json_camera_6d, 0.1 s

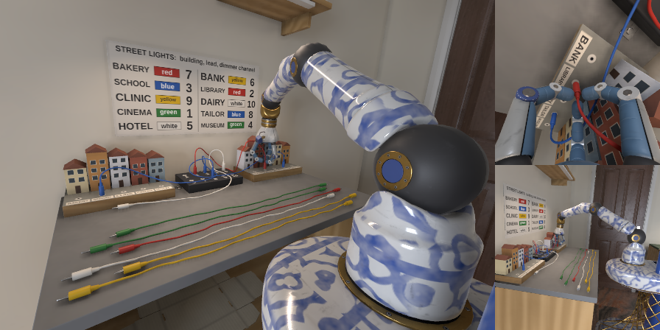R 72 -12 933, -6 93 37, -57 -33 75, 14, tips 0 -15 133, 14 8 133, -12 7 133. Base. Camera 279, 4 -97 -25
{"arm": {"position": [0.072, -0.012, 0.933], "rotation": [-0.820, 0.161, -0.549, -0.569, -0.334, 0.752], "gripper": 0.014, "thumb": [0.000, -0.015, 0.133], "index": [0.014, 0.008, 0.133], "middle": [-0.012, 0.007, 0.133]}, "base": [0.000, 0.000, 0.000]}

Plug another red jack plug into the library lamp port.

{"arm": {"position": [0.072, -0.011, 0.933], "rotation": [-0.820, 0.161, -0.549, -0.568, -0.334, 0.752], "gripper": 0.004, "thumb": [0.000, -0.010, 0.133], "index": [0.009, 0.005, 0.133], "middle": [-0.007, 0.004, 0.133]}, "base": [0.000, 0.000, 0.000]}
